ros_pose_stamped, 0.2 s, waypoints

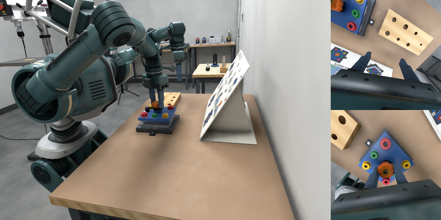R 301 80 99, 1 1 -100, 84 -55 0, 40. L 358 269 168, 0 0 -100, -26 97 0, 80. Base. Camera 570 -701 395, -27 89 -37, 96 26 -7
right_pose: {position: {x: 0.3015, y: 0.0799, z: 0.0990}, orientation: {x: -0.879, y: -0.476, z: -0.004, w: 0.001}}
right_gripper: {position: 0.0401}
left_pose: {position: {x: 0.3580, y: 0.2691, z: 0.1682}, orientation: {x: -0.131, y: 0.991, z: 0.000, w: 0.002}}
left_gripper: {position: 0.0800}
base: {forward: 0.0000, left: 0.0000, turn_left: 0.000}

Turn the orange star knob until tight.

right_pose: {position: {x: 0.3015, y: 0.0790, z: 0.0991}, orientation: {x: -0.965, y: -0.262, z: 0.000, w: 0.001}}
right_gripper: {position: 0.0010}
left_pose: {position: {x: 0.3582, y: 0.2690, z: 0.1682}, orientation: {x: -0.131, y: 0.991, z: 0.000, w: 0.002}}
base: {forward: -0.0001, left: 0.0000, turn_left: 0.000}
